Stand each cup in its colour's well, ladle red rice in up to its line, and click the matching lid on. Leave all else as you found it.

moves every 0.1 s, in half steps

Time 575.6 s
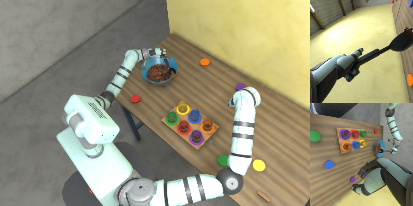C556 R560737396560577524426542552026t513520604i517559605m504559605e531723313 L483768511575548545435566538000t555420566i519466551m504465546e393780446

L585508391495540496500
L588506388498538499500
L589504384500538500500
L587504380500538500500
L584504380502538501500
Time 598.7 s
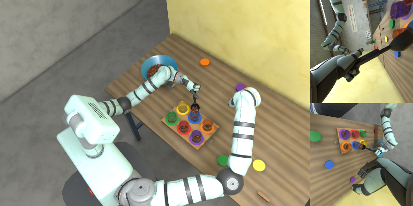C556 R560737396560577524426542552026t513520604i517559605m504559605e531723313 L523768446588547513468537587000t555420566i519466551m504465546e416779435

L497482456541500500500
L497484453540500499500
L496488452540502499500
L497490451538502501500
L498494452538500501500e509506486
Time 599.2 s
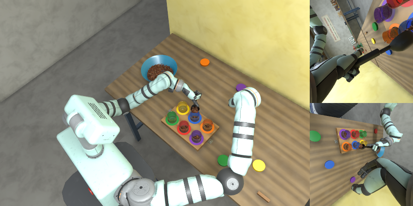C556 R560737396560577524426541552026t513520604i517559605m504559605e531723313 L523765434588538529468501595000t555420566i519466551m504465546e416780434

L497498451541500500500e510508482
L498502449541502500500e506504489
L498506449540500499500e502494504
L497510451538500501500
L495508456536500501500
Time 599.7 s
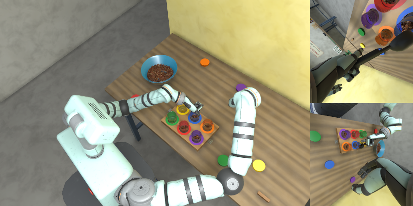C556 R560737396560577524426541552026t513520604i517559605m504559605e531723313 L524767421587524542468465588000t555420566i519466551m504465546e417781431

L494490476526500501500
L490472502511498499500
L476460545497490497500
L459458583485484496500
L443472612484478494500e453504534
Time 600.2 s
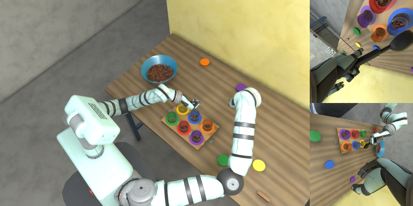C556 R560738396560577524426541552026t513520604i517559605m504559605e531723313 L519760427585520549461460583000t555420566i519466551m504465546e415780435

L435484625485474493500e443512528
L429492629487472494500e437510528
L429494629487470494500e439504527
L429494629487470494500e441500524
L427494629487470494500e445498522
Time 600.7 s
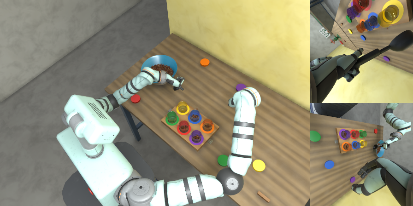C556 R560737396560576524426541552026t513520604i517559605m504559605e531723313 L500758463571524566439473575000t555420566i519466551m504465546e398781443

L424494629488470493500e449496520
L424496629488470493500e453492518
L424496629487472494500e459488518
L422496628488472495500e466486519
L421498627488470495500e471484520
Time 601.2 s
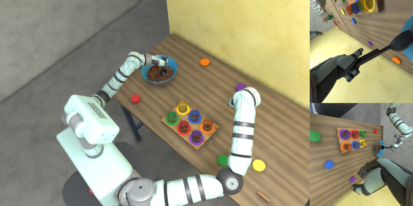C556 R560737396560577524426542552026t513520604i517559605m504559605e531723313 L479758499553530579420486559000t555420566i519466551m504465546e385779449

L420498624487470494500e476480519
L423500618487472494500e485478518
L428500609489474494500
L445498582493480496500
L462498552496486499500
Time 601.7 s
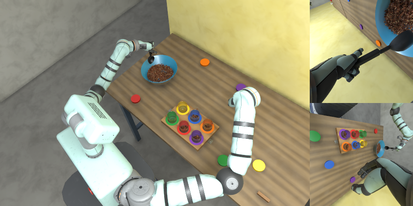C556 R560737396560576524426542552026t513520604i517559605m504559605e531723313 L459759530535537586408496539000t555420566i519466551m504465546e379772454

L482498524
L496496505500496500500
hold
hold
hold
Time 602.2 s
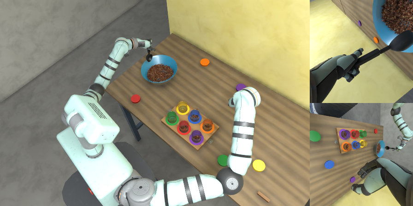C556 R560737396560576524426542552026t513520604i517559605m504559605e531723313 L457759533532537587407496536000t555420566i519466551m504465546e379771455

hold
hold
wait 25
L509500505
L521508512500502500500
L527528515
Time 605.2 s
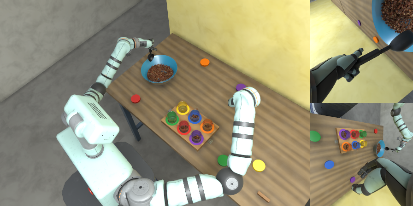C556 R560737396560576524426542552026t513520604i517559605m504559605e531723313 L460761535533537587407496537000t555420566i519466551m504465546e382771455

L527550512502502501500
L519564503
L509566495502500501500e515526479
L510558488e516526477
L517544483
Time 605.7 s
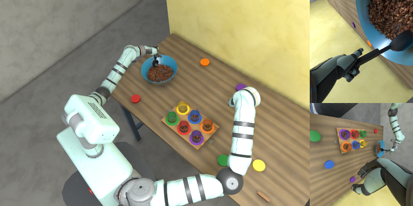C556 R560737396560576524426542552026t513520604i517559605m504559605e531723313 L465778536533537587407495537000t555420566i519466551m504465546e386775451

L522530480
L528518476
L533508473498500499500
L533500470497498497500
L530496470497498495500
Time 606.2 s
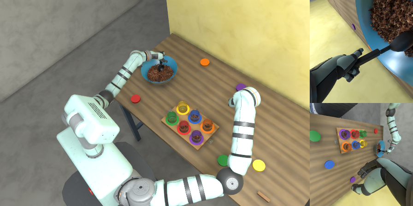C556 R560737396560577524426542552026t513520604i517559605m504559605e531723313 L473782529533537587407497537000t555420566i519466551m504465546e390779448

L529496472494500492500
L525496474491500490500
L519496480490500487500
L509498486487500481500
L498498493481500476500
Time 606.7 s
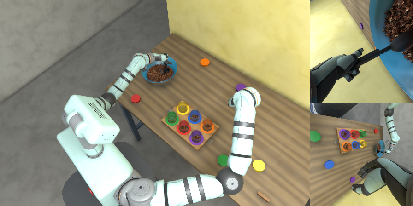C556 R560737396560576524426542552026t513520604i517559605m504559605e531723313 L478782524538542583408512536000t555420567i519466551m504465546e393781445

L490492502478498474500e504504495
L485484508478498474500e504500498
L493472502484500479500
L501462496
L499448494
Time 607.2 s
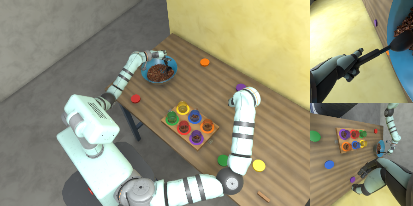C556 R560737396560577524426542552026t513520604i517559605m504559605e531723313 L477776525545546577411532533000t555420567i519466551m504465546e393781445

L490440497502500501500
L474442507495500496500
L462450518489500485500
L460466514479502475500
L466486497472506469500
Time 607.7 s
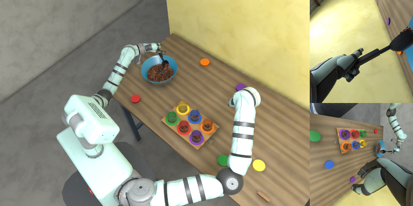C556 R560737396560576524426542552026t513520604i517559605m504559605e531723313 L470765527552549570417547529000t555420566i519466551m504465546e389778449

L477502462472512469500
L491510427476518472500e488540461
L503514403481522479500e487546453
L514514387486524486500e486544452
L521512377492524494500e486540452
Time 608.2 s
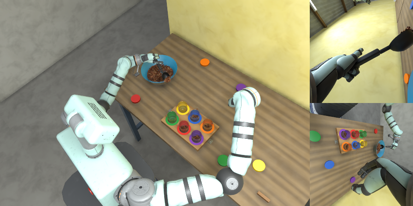C556 R560737396560577524426542552026t513520604i517559605m504559605e531723313 L470768503572548550433568531000t555420566i519466551m504465546e383788439

L525508373498524499500e487534453
L526508368500526500500e489530454
L528508367500526500500e493526455
L528506370503526500500e496522458
L526504378507524504500e498518465
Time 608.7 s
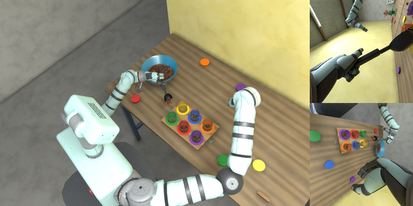C556 R560737396560577524426542552026t513520604i517559605m504559605e531723313 L478771468581548534442567546000t555420566i519466551m504465546e380797425

L525500398516516508500
L524494418528510513500
L520490436537506515500
L517484449541504516500
L516480456540502518500e525494510
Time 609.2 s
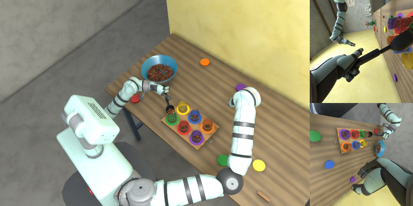C556 R560737396560577524426542552026t513520604i517559605m504559605e531723313 L483769450577547543437541566000t555420566i519466551m504465546e381798423

L515480457538500516500e530494507
L516482456538500516500e530492507
L516484456537502515500e533492507
L516488456537502515500
L516490456537500515500
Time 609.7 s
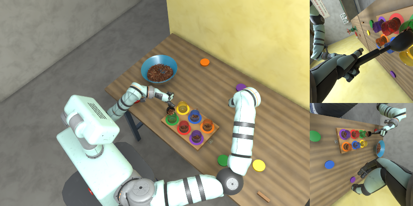C556 R560738396560577524426542552026t513520604i517559605m504559605e531723313 L488765439570539559434505575000t555420566i519466551m504465546e389796424

L517492454537500515500
L516498453537500518500
L516502453538500516500e539496488
L517506452537500515500e534496487
L517510452536500517500e529486509
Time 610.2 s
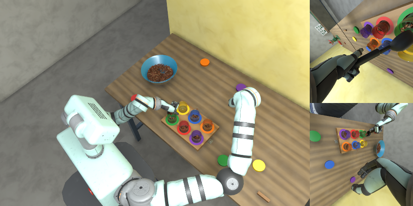C556 R560737396560577524426542552026t513520604i517559605m504559605e531723313 L493766426565526572436468570000t555420566i519466551m504465546e399795422

L513508459533500514500e529482519
L507492480524500509500e527486512
L498472506
L483460551494494498500
L470460592485490493500
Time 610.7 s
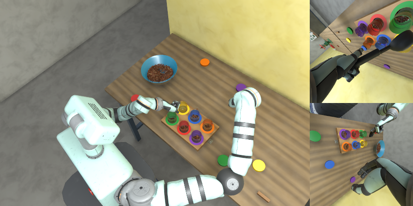C556 R560738396560577524426541552026t513520604i517559605m504559605e531723313 L493761430562521576435458564000t555420566i519466551m504465546e404791426

L460472620485486490500
L453484638486482488500e442490545
L451490644488482490500e440490538
L450494641488482490500e444486536
L450494641488482490500e449482533
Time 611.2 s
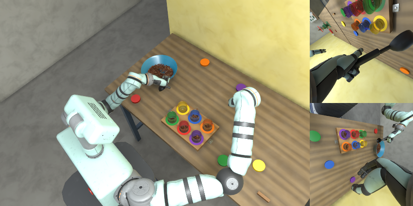C556 R560737396560576524426542552026t513520604i517559605m504559605e531723313 L480758468552526581423474558000t555420566i519466551m504465546e390788438

L450494641488482490500e459480531
L450494641488480490500e467478530
L449498640488480490500e476476529
L448498641489482491500e484472528
L447498638488482493500e494468529
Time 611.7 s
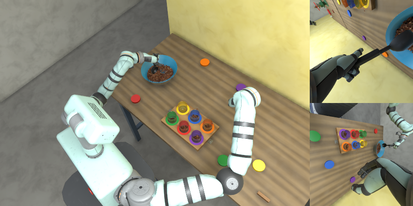C556 R560737396560576524426542552026t513520604i517559605m504559605e531723313 L466758508541532585412488546000t555420566i519466551m504465546e380781447

L450500632488482493500e501466530
L454500621489482491500e507466529
L464500590492486494500e511472522
L477500556495490496500
L490498525
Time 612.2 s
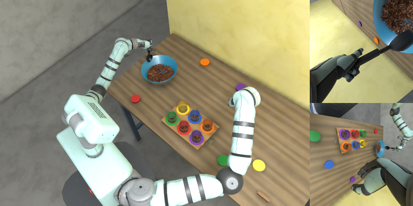C556 R560737396560576524426542552026t513520604i517559605m504559605e531723313 L456759533533537587407497536000t555420566i519466551m504465546e381773454

hold
hold
hold
hold
hold
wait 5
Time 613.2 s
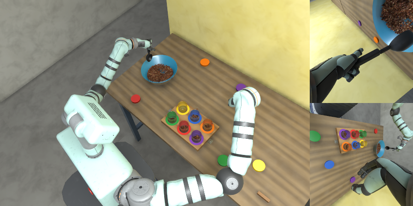C556 R560737396560576524426542552026t513520604i517559605m504559605e531723313 L456759533532537587407496536000t555420566i519466551m504465546e381772454

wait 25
L499496494
L501496477500502500500
L502500457500504500500
L503512437500506500500
L505526431500508500500
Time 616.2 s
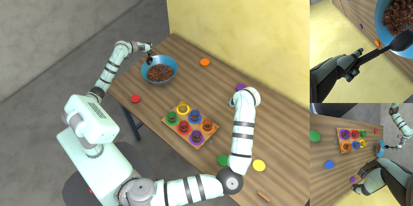C556 R560737396560577524426542552026t513520604i517559605m504559605e531723313 L457760525534537586408496538000t555420566i519466551m504465546e378776451

L505548450502506501500e490538465
L506564471502504501500e498538465
L507568482e503532469
L509562486e506526471
L513546485498496499500
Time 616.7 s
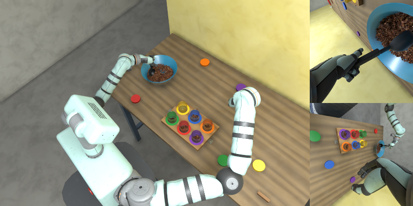C556 R560737396560577524426542552026t513520604i517559605m504559605e531723313 L459777517537536585409495541000t555420566i519466551m504465546e376786442

L515530482498492499500
L519516480497488497500
L524508481494486495500
L527504483492488491500
L527500489492494488500
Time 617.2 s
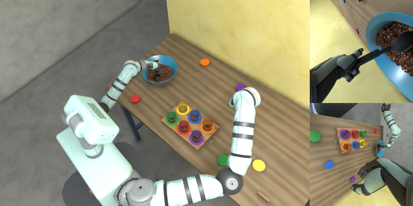C556 R560737396560576524426542552026t513520604i517559605m504559605e531723313 L465782513530539587405501532000t555420567i519466551m504465546e383791435

L524498496487502484500
L516498503484508479500
L503494513481506473500
L492488516477504471500e498494509
L492478506481502476500
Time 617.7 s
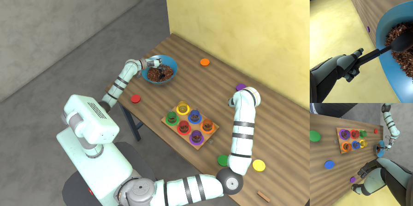C556 R560737396560576524426542552026t513520604i517559605m504559605e531723313 L468782515541545579409525533000t555420567i519466551m504465546e384789437

L500466497489502485500
L504452495497500495500
L503444500502500501500
L491442514500500497500
L478446526493500489500
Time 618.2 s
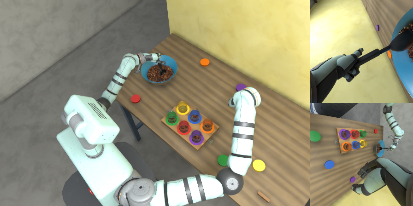C556 R560737396560577524426542552026t513520604i517559605m504559605e531723313 L468770516545546576411532533000t555420566i519466551m504465546e385786442

L467460527483502480500e496486517
L466476516475504471500
L479492485472512469500
L496506452472520471500
L514514421475526477500
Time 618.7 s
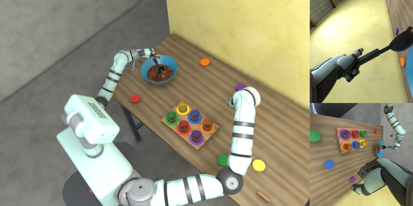C556 R560737396560576524426542552026t513520604i517559605m504559605e531723313 L463766514563549561425559529000t555420566i519466551m504465546e381786442

L529516399483532483500
L539514384491534490500
L546510377495534496500e509524464
L551508370498534499500
L552508369502534501500
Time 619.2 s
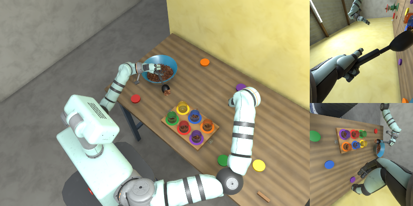C556 R560737396560577524426542552026t513520604i517559605m504559605e531723313 L474770483581548535441568543000t555420566i519466551m504465546e381793431

L548506373506534502500
L542502384510530503500
L531498403522520508500e516506484
L523494423534512510500
L517488439541506510500
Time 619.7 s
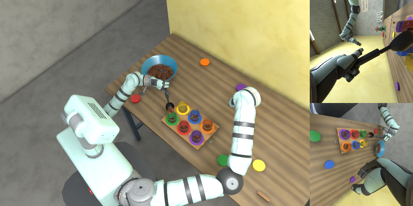C556 R560737396560577524426542552026t513520604i517559605m504559605e531723313 L485771455584548525449556565000t555420566i519466551m504465546e384796426

L513484451542502512500
L509480455542502512500
L509480455539502512500e519494508
L509482455538500511500
L512486455539500509500
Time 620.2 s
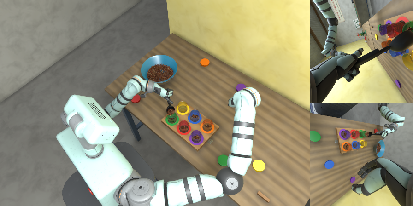C556 R560738396560577524426542552026t513520604i517559605m504559605e531723313 L488767443579544543445521581000t555420566i519466551m504465546e387795428

L510488454539500509500
L508492452538500511500
L511494452538500511500e531498494
L513500451538500511500e533500488
L510504451539500512500e531500487
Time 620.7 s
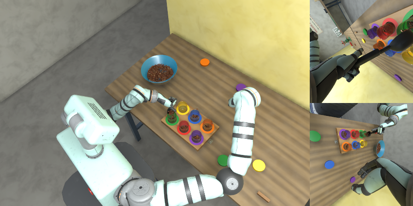C556 R560737396560577524426542552026t513520604i517559605m504559605e531723313 L491765430575532558444485581000t555420566i519466551m504465546e394794426

L510506451539502512500e527500486
L510508454538502511500
L508504460532500508500
L501488483519498505500
L493468515506496502500
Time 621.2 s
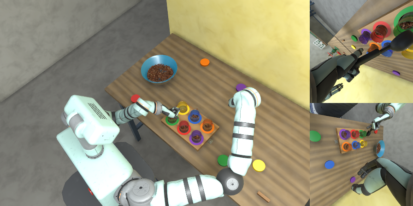C556 R560737396560577524426541552026t513520604i517559605m504559605e531723313 L494766421573519566446456572000t555420566i519466551m504465546e401794423

L483460561493492496500
L470462602485486493500e479488537
L462474627485482490500e462490539
L457486639485478490500e451490540
L453492643486476491500e451490537
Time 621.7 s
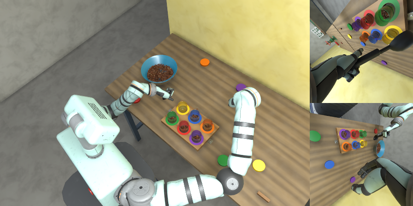C556 R560738396560577524426541552026t513520604i517559605m504559605e531723313 L486759448565523573435467568000t555420566i519466551m504465546e395791433

L453494641486476491500e456488531
L453494641488478490500e463486529
L453494641489478491500e471482528
L450496641488476493500e480480527
L450496641486476491500e487476528
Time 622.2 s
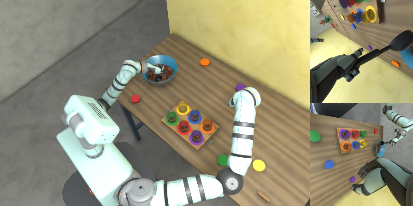C556 R560737396560576524426542552026t513520604i517559605m504559605e531723313 L473758488551528581420481557000t555420566i519466551m504465546e385786441

L449498640486476491500e493474530
L449500637486476491500e499470533
L451500631488476493500e504466532
L454500621489478494500e510464532
L464500590492484494500e512470523
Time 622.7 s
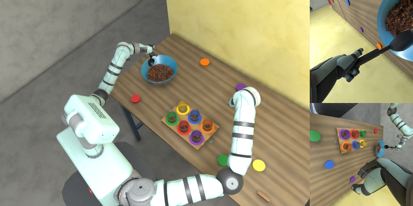C556 R560737396560576524426542552026t513520604i517559605m504559605e531723313 L460758525536536586409494540000t555420566i519466551m504465546e384777450

L477500556495490496500
L490498525498494499500
hold
L500496497
hold
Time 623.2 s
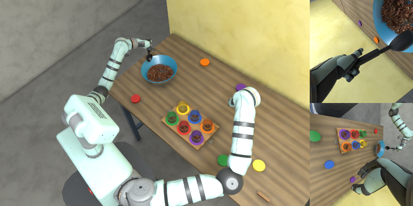C556 R560737396560576524426542552026t513520604i517559605m504559605e531723313 L456759533533537587407497536000t555420566i519466551m504465546e385774452

hold
hold
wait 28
L514496483
L533498470
L549506457
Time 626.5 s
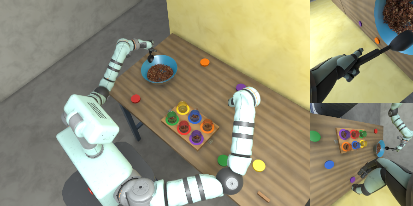C556 R560737396560576524426542552026t513520604i517559605m504559605e531723313 L460759530532537587407497536000t555420566i519466551m504465546e386775452

L555518450
L545538459502500501500e527528471
L526558475e517530470
L513566485e505528473
L508564491498500499500e501522477
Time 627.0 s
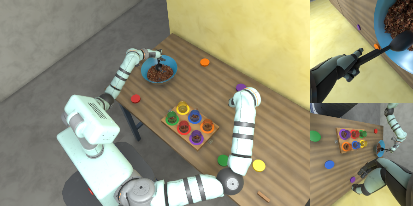C556 R560738396560577524426542552026t513520604i517559605m504559605e531723313 L470772522532537587407496536000t555420566i519466551m504465546e391783444

L506552492497500497500e503516481
L510536488497500495500e507512482
L514522483494500492500e510510485
L518512481492500491500
L516506484489500488500
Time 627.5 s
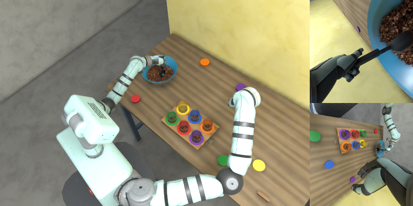C556 R560737396560577524426542552026t513520604i517559605m504559605e531723313 L474782519534539586407503536000t555420566i519466551m504465546e392786439

L510500488486500483500
L500496497481500476500
L489492507478500474500
L489484507479500475500
L493472502484500479500
